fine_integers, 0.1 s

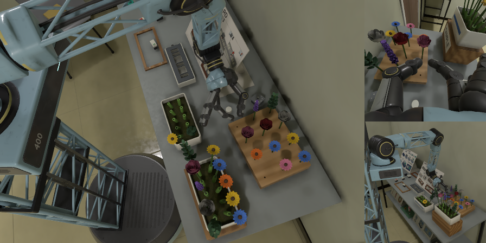R 598 212 156, 34 -80 -49, -91 -42 6, 12, tips 0 -19 175, 30 125 156, 0 17 178, -30 124 157. Camera 568 -251 1094, -16 42 -90, 99 4 -16
59805,21209,15574,19637,-12052,10904,1240,0,-1879,17548,3035,12503,15649,0,1692,17765,-3034,12430,15686

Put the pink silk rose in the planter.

60824,20199,14661,19822,-11733,11528,1249,0,-1909,17541,3034,12553,15640,0,1698,17760,-3034,12417,15692
